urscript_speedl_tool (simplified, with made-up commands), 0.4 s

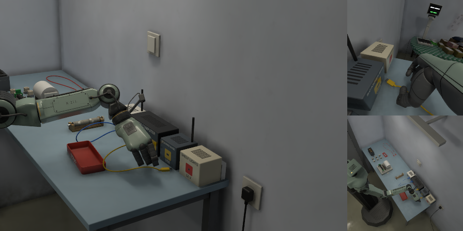R -44 706 1388, 39 91 13, 37 -3 -93, 21, tips 22 28 129, 23 84 130, 8 52 89, -13 48 80. Base. Camera 747, 1 36 93, 100 -4 0

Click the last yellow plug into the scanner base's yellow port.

speedl(in_tool([0.035, 0.001, 0.052, 0.01, 0.00, -0.02]), a=5)
rq_move(237)
set_thumb([0.001, 0.015, -0.005])
set_index([0.004, -0.020, -0.005])
set_middle([0.000, -0.001, -0.004])
set_ring([0.000, 0.000, -0.005])
set_base([0.000, 0.000, 0.000])
